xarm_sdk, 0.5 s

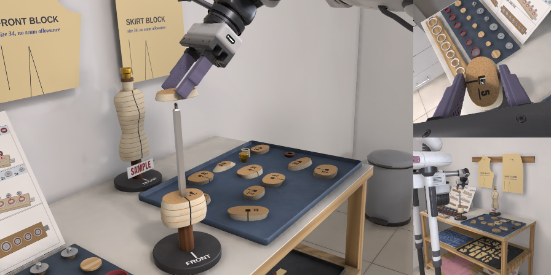R 658 445 1081, 12 69 -71, 99 -17 0, 47. Base. Camera 69 839 1213, 76 -58 -30, -62 -78 -5
arm.set_servo_cartesian([658.4, 444.9, 1081.3, 180.0, -44.7, 80.3])
arm.set_gripper_position(365)
base.move(0.0, 0.0, 0.0)

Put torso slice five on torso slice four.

arm.set_servo_cartesian([655.9, 450.0, 1060.9, 180.0, -44.7, 80.8])
arm.set_gripper_position(340)
